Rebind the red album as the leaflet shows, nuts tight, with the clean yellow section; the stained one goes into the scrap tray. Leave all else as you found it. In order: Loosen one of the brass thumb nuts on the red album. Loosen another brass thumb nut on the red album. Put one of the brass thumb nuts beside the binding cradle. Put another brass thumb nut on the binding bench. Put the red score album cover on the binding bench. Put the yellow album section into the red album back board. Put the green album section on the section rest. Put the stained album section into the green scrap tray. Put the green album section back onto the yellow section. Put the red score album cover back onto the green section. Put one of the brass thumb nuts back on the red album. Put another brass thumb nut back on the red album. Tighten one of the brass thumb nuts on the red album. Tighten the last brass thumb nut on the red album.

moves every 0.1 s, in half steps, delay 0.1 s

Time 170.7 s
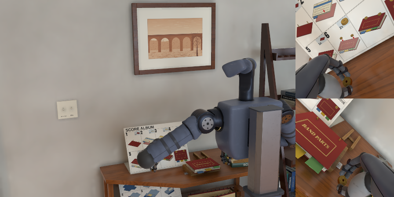C512 R616709730500600500452500588018t516529624i524562625m507563625r490542556l478542551e709669713 L501710717500600501542501409017t516471624i524438625m506438625r490458556l478458551e491654617

R470482524498430500500e518444541 L575478531
R467494529498420500500e512444541 L586494537500496500500
R465496529498418502500t500511497i499496499m499493497r500501500e499448541 L588496537500494500500t500489497i499506498m500505498r500499500
R462496527498420502500t501512497i499495499e484450544 L588496535500494498500m500506498
R462496527500420502500t501513497e468456547 L588496535500496498500t500487496
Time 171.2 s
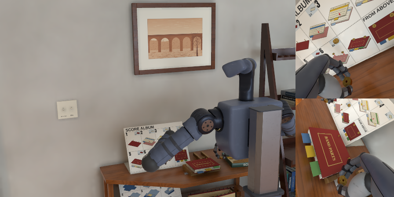C512 R607705737501600500407501538018t516529624i523562625m506562625r490542556l478542551e709655725 L522705725500600500547500411017t515470624i524438625m506438625r490457556l478458551e501671633

R461496530500420502500i499494498m500492497e453466545 L586498535500496500500
R461498532498420502500e441478542 L586498535500496500500i499506498
R461496530498420502500t500513496e425488536 L586496537500496500500t500490497i499505498
R462496527500418500500 L586496535500494500500t501489497i499506498m500507497
R462496527500420500500 L585496533t500492498i499504499m500505498
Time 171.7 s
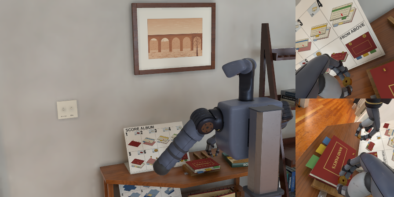C512 R598704744501600500404500471017t516529624i523561625m506562625r490543556l478542551e696650734 L544704734500600500550500413017t515470624i524438625m506438625r490457556l478458551e513680648

R464496525500424502500 L579498532500496500500t501492498
R471496520500438502500 L562496525500496500500t501491498
R480496514500456500500 L544496516e529504533
R489498506500478500500 L524498508t500490498
Rt499509498i500497500m500494498
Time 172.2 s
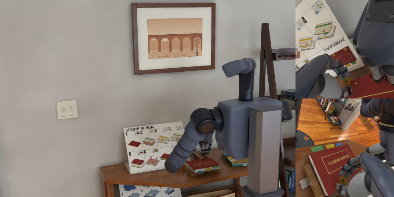C512 R589703750500600499440499420017t516529624i523561625m506562625r490543556l478542551e671648739 L563703742500600500553500415018t515471624i523438625m506438625r490457556l478458551e528684663

R502500500502500500500
Ri500497499 Lt501490497
R500502500 L500502500
R500514500 L498516500
R500526502 L498528500
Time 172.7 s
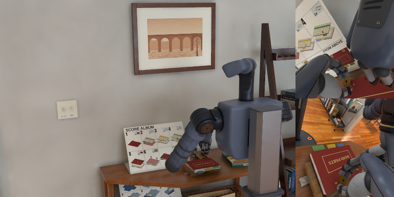C512 R589703750500600500441500419018t515529624i524561625m506562625r490543556l478542551e671649739 L563703742500600500553500415017t515470624i523438625m506438625r490457556l478458551e528684662

R500526502 L498526500
R500518500 L498516500
R500512498 L500512500
R500510498 L500510500
R500510500 L500508500
